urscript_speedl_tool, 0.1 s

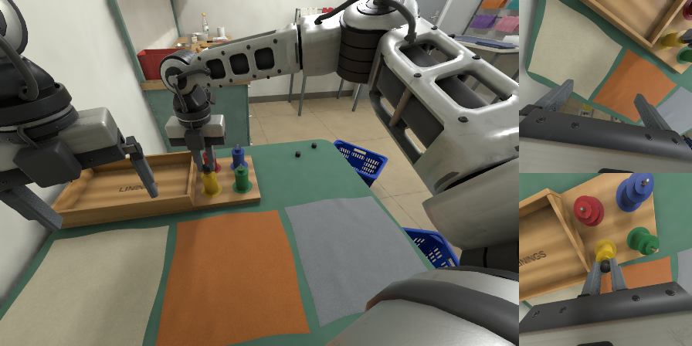R -130 305 365, 0 100 0, 100 0 6, 17. L -216 215 175, 0 100 0, 88 0 47, 110. Base. Head -28 42. Camera 410, 0 67 74, 100 0 0

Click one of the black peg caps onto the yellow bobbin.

speedl(in_tool([0.000, 0.000, 0.013, 0.00, 0.00, 0.00]), a=5) # right
rq_move(254) # right
speedl(in_tool([0.000, 0.000, 0.000, 0.00, 0.00, 0.00]), a=5) # left
rq_move(0) # left
set_base([0.000, 0.000, 0.00])
set_head([0.00, 0.00])
